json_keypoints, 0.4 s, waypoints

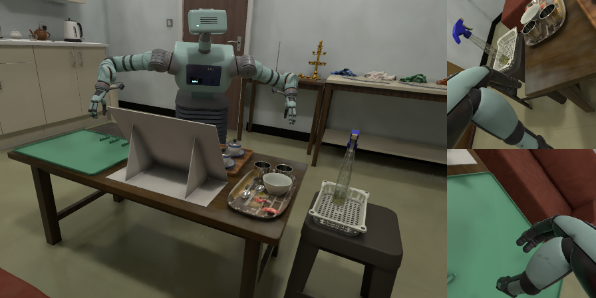R 430 -490 150, 0 0 -100, 94 -34 0, 49, tips 13 9 104, 18 70 105, 3 70 105. L 450 419 165, 0 0 -100, -100 0 0, 81, tips 13 11 103, 18 -89 104, 3 -89 105. Base. Camera 1735 -55 497, -93 11 -36, 10 99 6
{"right": {"points": [429.5, -490.2, 269.9, 397.6, -478.1, 149.9, 462.0, -501.8, 150.0], "thumb": [13.0, 8.8, 104.3], "index": [17.7, 70.1, 105.1], "middle": [3.4, 70.0, 105.0]}, "left": {"points": [450.5, 418.9, 285.1, 399.8, 419.3, 165.3, 500.4, 419.0, 165.0], "thumb": [12.6, 10.7, 103.1], "index": [17.8, -89.3, 104.2], "middle": [3.4, -89.4, 105.4]}, "base": [0.0, 0.0, 0.000]}

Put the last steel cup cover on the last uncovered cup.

{"done": true}
